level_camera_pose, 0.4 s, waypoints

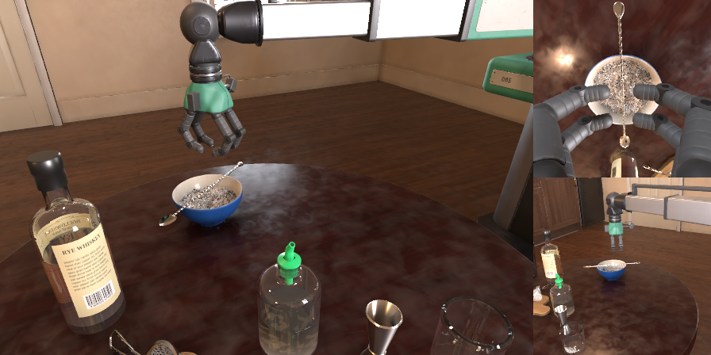R -118 300 679, 0 100 0, 88 0 -47, 22, tips 18 -19 130, 18 19 130, -18 19 130, -18 -19 130. Camera 444, -1 47 88, 100 2 0
R471575420500600500588500453022t500500500i500500500m500500500r500500500

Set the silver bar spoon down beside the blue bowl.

R471568420t500501500r500501500
